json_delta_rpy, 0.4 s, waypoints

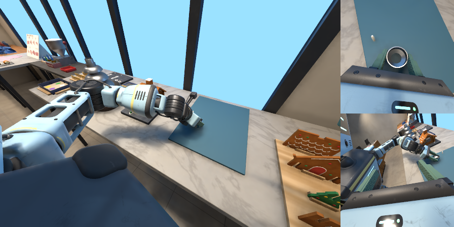R 465 -108 312, -27 94 -18, 93 22 -28, 110. L 611 222 37, 67 -18 -72, -26 -96 0, 52. Base. Camera 205 55 435, 58 50 -64, 65 -76 0

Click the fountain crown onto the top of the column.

{"left": {"position": {"x": -5.4, "y": 16.0, "z": 46.4}, "rotation": {"roll": -0.1, "pitch": 0.0, "yaw": 0.3}, "grip": 0.39}, "base": {"forward": -0.2, "left": 0.2, "turn_left": 0.0}}
